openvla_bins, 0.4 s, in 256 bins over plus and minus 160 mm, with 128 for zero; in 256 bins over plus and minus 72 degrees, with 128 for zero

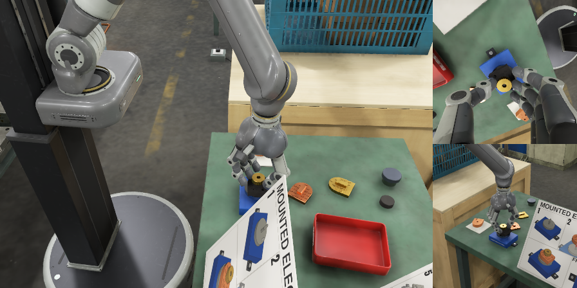R 102 79 934, -1 74 68, -79 -42 45, 29, tips 0 -29 176, 30 23 178, 0 24 179, -30 23 178. Base. Camera 1586, -2 -75 -66

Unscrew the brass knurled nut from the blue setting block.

127 128 127 127 105 107 17 128 152 117 128 116 123 128 114 124 128 116 123 128 128 128
